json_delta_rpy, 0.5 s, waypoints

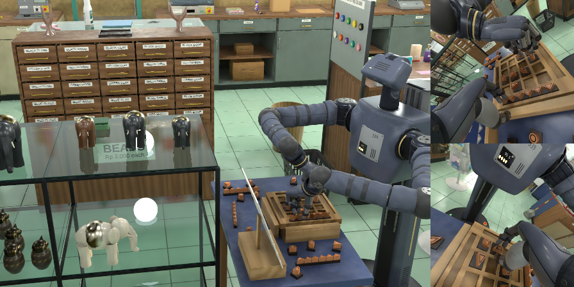R 378 14 890, -2 -1 -100, -91 41 2, 18, tips 15 30 124, 24 63 126, 6 64 125, -10 43 57, -22 42 51. L 511 127 889, 3 -2 -100, -1 100 -2, 25, tips 15 -27 124, 24 -67 126, 6 -67 125, -10 -40 66, -21 -39 59. Camera 1412 1379 1828, -38 -83 -41, -91 42 0

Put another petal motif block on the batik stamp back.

{"right": {"position": {"x": 62.1, "y": -99.2, "z": -7.5}, "rotation": {"roll": 0.1, "pitch": -0.3, "yaw": -24.3}, "grip": 0.23, "thumb": {"thumb_x": 0.1, "thumb_y": -1.7, "thumb_z": 0.2}, "index": {"index_x": -1.0, "index_y": 2.3, "index_z": -0.3}, "middle": {"middle_x": 0.0, "middle_y": 1.0, "middle_z": 0.0}, "ring": {"ring_x": 0.1, "ring_y": -1.8, "ring_z": 7.2}, "little": {"little_x": 0.6, "little_y": -1.9, "little_z": 7.0}}, "left": {"position": {"x": -4.0, "y": -7.9, "z": -0.5}, "rotation": {"roll": 0.1, "pitch": 0.1, "yaw": -0.5}, "thumb": {"thumb_x": 0.1, "thumb_y": 0.1, "thumb_z": 0.0}, "index": {"index_x": 0.0, "index_y": -0.1, "index_z": 0.0}, "middle": {"middle_x": 0.0, "middle_y": -0.1, "middle_z": 0.0}, "ring": {"ring_x": 0.0, "ring_y": 0.1, "ring_z": -0.3}, "little": {"little_x": 0.3, "little_y": 0.0, "little_z": -0.6}}}
